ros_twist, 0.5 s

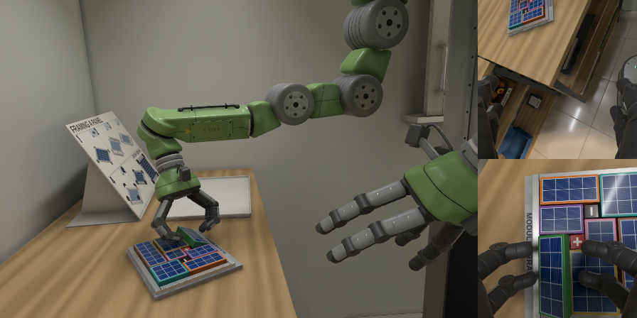R 568 -140 33, -16 42 -89, 97 23 -6, 47, tips 18 -31 131, 18 32 131, -18 30 130, -18 -31 131. L 392 202 138, 38 -55 -74, -92 -14 -36, 126, tips 18 74 147, 18 -74 147, -18 -74 147, -18 74 147. Base. Camera 665 527 350, -29 -93 -23, -95 31 -5

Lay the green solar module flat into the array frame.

right_twist: {linear: {x: 0.004, y: 0.000, z: 0.011}, angular: {x: 0.00, y: 0.00, z: 0.00}}
right_gripper: {position: 0.047}
right_thumb: {thumb_x: 0.000, thumb_y: 0.000, thumb_z: 0.000}
right_index: {index_x: 0.000, index_y: 0.000, index_z: 0.000}
right_middle: {middle_x: 0.000, middle_y: 0.003, middle_z: -0.001}
right_ring: {ring_x: 0.000, ring_y: 0.000, ring_z: 0.000}
left_twist: {linear: {x: 0.000, y: 0.000, z: 0.000}, angular: {x: 0.00, y: 0.00, z: 0.00}}
left_gripper: {position: 0.126}
left_thumb: {thumb_x: 0.000, thumb_y: 0.000, thumb_z: 0.000}
left_index: {index_x: 0.000, index_y: 0.000, index_z: 0.000}
left_middle: {middle_x: 0.000, middle_y: 0.000, middle_z: 0.000}
left_ring: {ring_x: 0.000, ring_y: 0.000, ring_z: 0.000}
cmd_vel: {linear: {x: 0.000, y: 0.000}, angular: {z: 0.000}}
